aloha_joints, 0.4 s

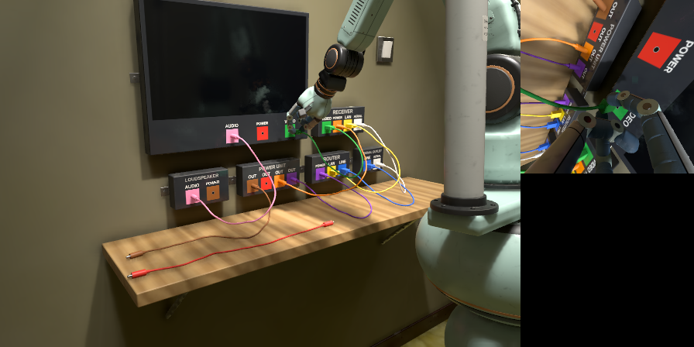R joints -6 13 131 17 -12 -11, 518 41 1046, 68 2 -73, 73 -3 68, 23, tips 0 28 102, 15 -1 145, -15 0 145. Torso joints 312. Base. Camera -368 763 1171, 81 -54 -22, -56 -83 -1
[-0.105, 0.219, 2.293, 0.296, -0.217, -0.186, 0.16, 0.000, 0.028, 0.102, 0.015, -0.001, 0.145, -0.015, 0.000, 0.145, 0.312, 0.000, 0.000, 0.000]

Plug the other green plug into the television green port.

[-0.104, 0.217, 2.299, 0.291, -0.220, -0.181, 0.06, 0.000, 0.029, 0.102, -0.004, -0.001, 0.136, 0.004, -0.001, 0.137, 0.312, 0.000, 0.000, 0.000]
